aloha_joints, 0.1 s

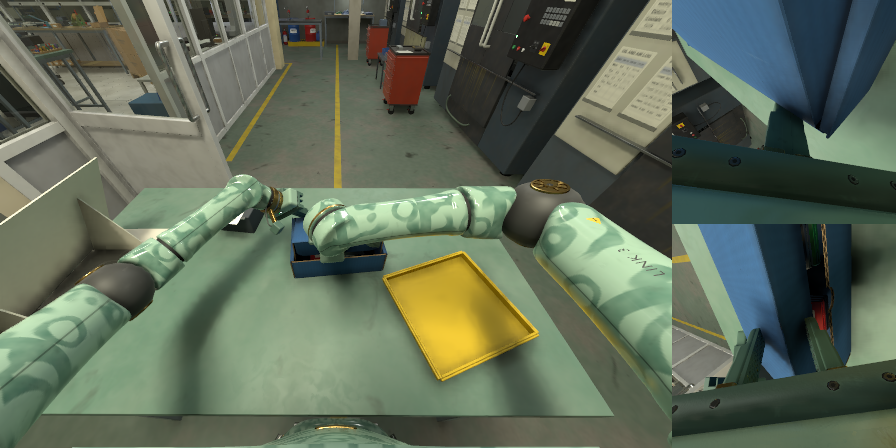R joints 86 12 -99 103 73 -98 31, 501 17 119, 57 5 -82, -81 -8 -57, 45. L joints 58 23 -52 66 95 -64 37, 635 83 76, 34 -63 -69, 16 77 -62, 0. Torso joints 363. Base. Head 0 46. Camera 138 0 551, 69 0 -72, 0 -100 0
[1.013, 0.394, -0.901, 1.149, 1.650, -1.112, 0.648, 0.00, 1.503, 0.213, -1.720, 1.790, 1.269, -1.705, 0.547, 0.41, 0.363, 0.000, 0.000, 0.000, -0.001, 0.803]

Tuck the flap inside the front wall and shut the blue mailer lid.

[1.013, 0.395, -0.901, 1.150, 1.650, -1.112, 0.649, 0.01, 1.503, 0.212, -1.719, 1.789, 1.273, -1.704, 0.544, 0.47, 0.363, 0.000, 0.000, 0.000, 0.001, 0.803]
